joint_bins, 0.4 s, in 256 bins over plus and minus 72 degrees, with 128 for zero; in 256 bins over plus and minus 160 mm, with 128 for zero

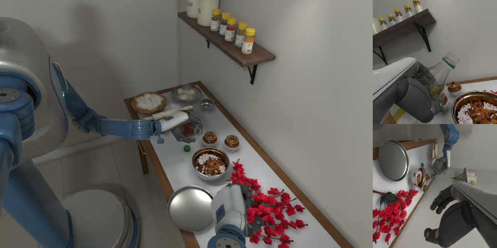R joints 72 101 -91 102 158 -40 -153, 617 -620 289, 82 2 -58, -3 100 0, 54, tips 21 29 177, 33 104 178, 9 104 177, -14 57 94, -30 55 85. L joints 14 0 -55 107 -49 -75 79, 671 -144 152, 60 -18 -78, -78 -36 -52, 27, tips 26 -45 171, 28 -100 175, 5 -87 175, -18 -98 172, -40 -114 155. Torso joints 454. Camera 297 -862 958, 31 67 -67, 91 -41 0

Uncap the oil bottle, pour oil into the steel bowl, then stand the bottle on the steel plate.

133 128 124 128 127 128 128 102 128 128 128 128 128 128 128 128 128 128 128 128 128 128 128 138 127 119 113 119 116 124 22 128 128 128 128 128 128 128 128 128 128 128 128 128 128 128 128
